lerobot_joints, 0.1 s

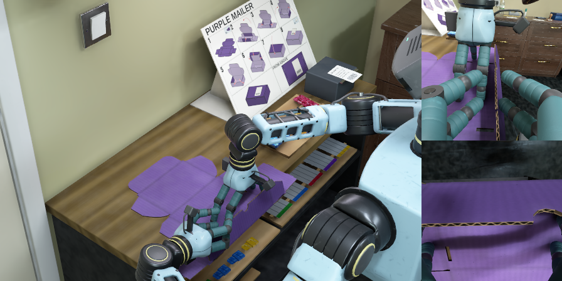R joints 63 9 -74 83 62 -97 -26, 455 20 808, 0 0 -100, -7 100 0, 112, tips 18 -77 124, 19 77 124, -19 77 125, -19 -77 124. L joints 0 45 -12 103 120 -69 11, 413 136 865, 8 -98 -20, -99 -10 7, 20, tips 19 18 131, 19 -18 131, -19 -18 131, -19 15 131. Torso joints 632. Base. Camera -275 907 1879, 54 -58 -61, -73 -69 1
{"right_j1.pos": 63.5, "right_j2.pos": 9.2, "right_j3.pos": -74.1, "right_j4.pos": 82.7, "right_j5.pos": 62.4, "right_j6.pos": -96.8, "right_j7.pos": -25.7, "right_grip.pos": 100, "right_thumb_x.pos": 18.5, "right_thumb_y.pos": -76.6, "right_thumb_z.pos": 124.3, "right_index_x.pos": 18.6, "right_index_y.pos": 76.7, "right_index_z.pos": 123.9, "right_middle_x.pos": -18.6, "right_middle_y.pos": 77.0, "right_middle_z.pos": 124.5, "right_ring_x.pos": -18.6, "right_ring_y.pos": -76.6, "right_ring_z.pos": 124.5, "left_j1.pos": 0.4, "left_j2.pos": 44.5, "left_j3.pos": -11.9, "left_j4.pos": 103.2, "left_j5.pos": 120.1, "left_j6.pos": -68.6, "left_j7.pos": 10.8, "left_grip.pos": 18, "left_thumb_x.pos": 18.6, "left_thumb_y.pos": 18.0, "left_thumb_z.pos": 131.0, "left_index_x.pos": 18.6, "left_index_y.pos": -17.8, "left_index_z.pos": 131.1, "left_middle_x.pos": -18.6, "left_middle_y.pos": -17.9, "left_middle_z.pos": 131.1, "left_ring_x.pos": -18.6, "left_ring_y.pos": 15.2, "left_ring_z.pos": 130.5, "t1.pos": 632.1, "forward.pos": 0.0, "left.pos": 0.0, "turn_left.pos": 0.0}

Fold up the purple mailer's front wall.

{"right_j1.pos": 62.9, "right_j2.pos": 9.2, "right_j3.pos": -74.6, "right_j4.pos": 81.9, "right_j5.pos": 62.1, "right_j6.pos": -96.0, "right_j7.pos": -26.4, "right_grip.pos": 100, "right_thumb_x.pos": 18.5, "right_thumb_y.pos": -73.1, "right_thumb_z.pos": 126.2, "right_index_x.pos": 18.6, "right_index_y.pos": 70.8, "right_index_z.pos": 127.4, "right_middle_x.pos": -18.6, "right_middle_y.pos": 71.8, "right_middle_z.pos": 126.7, "right_ring_x.pos": -18.6, "right_ring_y.pos": -71.5, "right_ring_z.pos": 126.6, "left_j1.pos": 0.7, "left_j2.pos": 44.5, "left_j3.pos": -11.9, "left_j4.pos": 102.8, "left_j5.pos": 119.9, "left_j6.pos": -68.4, "left_j7.pos": 10.7, "left_grip.pos": 18, "left_thumb_x.pos": 18.6, "left_thumb_y.pos": 18.7, "left_thumb_z.pos": 131.2, "left_index_x.pos": 18.6, "left_index_y.pos": -18.2, "left_index_z.pos": 131.2, "left_middle_x.pos": -18.6, "left_middle_y.pos": -18.2, "left_middle_z.pos": 131.2, "left_ring_x.pos": -18.6, "left_ring_y.pos": 7.8, "left_ring_z.pos": 127.6, "t1.pos": 631.4, "forward.pos": 0.0, "left.pos": 0.1, "turn_left.pos": 0.0}
